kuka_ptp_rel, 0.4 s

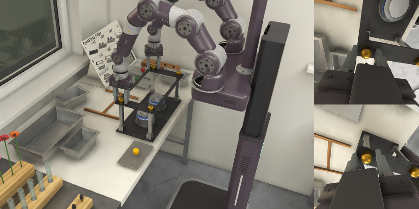R joints 0 37 30 89 -1 24 59, 458 -192 969, 0 0 -100, -85 -52 0, 44. L joints -1 38 27 91 0 24 -88, 457 182 970, 0 0 -100, -100 -2 0, 44. Torso joints 845. Base. Camera -204 1395 1861, 31 -77 -55, -92 -39 4

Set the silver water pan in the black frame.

R: PTP_REL {A1 0.01, A2 -1.92, A3 -0.48, A4 1.08, A5 0.05, A6 1.31, A7 -0.14}
L: PTP_REL {A1 0.17, A2 -2.97, A3 -0.91, A4 1.44, A5 0.01, A6 2.47, A7 0.81}
